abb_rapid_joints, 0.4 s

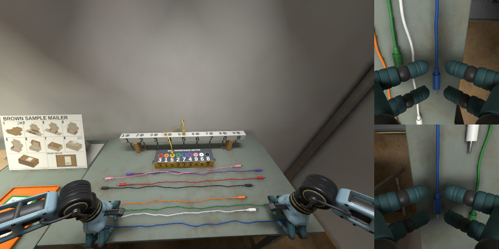R joints 99 101 -124 132 -107 71 -145, 298 -358 824, 0 5 -100, 100 -1 0, 16, tips 19 -16 109, 19 16 109, -19 17 109, -19 -16 109. L joints 75 85 -103 137 -111 70 -125, 301 274 824, 0 -5 -100, -100 0 0, 16, tips 19 16 109, 19 -16 109, -19 -16 109, -19 17 109. Torso joints 678. Base. Camera 139 -3 1394, 81 -3 -59, -3 -100 0
T_ROB_R: MoveAbsJ [98.7,100.5,-124.3,131.9,-106.8,70.7,-145.5], vmax, fine, tool0;
T_ROB_R: g_MoveTo 15.9;
T_ROB_R: Set_thumb [18.6,-16.2,109.1];
T_ROB_R: Set_index [18.6,15.9,108.7];
T_ROB_R: Set_middle [-18.6,16.6,109.2];
T_ROB_R: Set_ring [-18.6,-16.2,108.9];
T_ROB_L: MoveAbsJ [74.5,85.0,-102.8,137.3,-110.9,70.2,-124.5], vmax, fine, tool0;
T_ROB_L: g_MoveTo 16.2;
T_ROB_L: Set_thumb [18.6,16.5,108.9];
T_ROB_L: Set_index [18.6,-15.9,109.0];
T_ROB_L: Set_middle [-18.6,-16.4,109.1];
T_ROB_L: Set_ring [-18.6,16.6,109.0];
Set_torso [678.0];
Set_base [0.0,0.0,0.0];

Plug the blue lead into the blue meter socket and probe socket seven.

T_ROB_R: MoveAbsJ [95.1,95.9,-127.9,128.3,-110.4,63.8,-142.9], vmax, fine, tool0;
T_ROB_R: g_MoveTo 16.4;
T_ROB_R: Set_thumb [18.6,-16.4,109.2];
T_ROB_R: Set_index [18.6,16.4,108.7];
T_ROB_R: Set_middle [-18.6,17.2,109.4];
T_ROB_R: Set_ring [-18.6,-17.0,109.4];
T_ROB_L: MoveAbsJ [70.4,81.9,-105.3,133.5,-116.0,65.4,-123.2], vmax, fine, tool0;
T_ROB_L: g_MoveTo 16.3;
T_ROB_L: Set_thumb [18.6,16.8,109.1];
T_ROB_L: Set_index [18.6,-16.7,109.1];
T_ROB_L: Set_middle [-18.6,-16.7,109.5];
T_ROB_L: Set_ring [-18.6,17.2,109.5];
Set_base [-0.1,0.0,0.0];
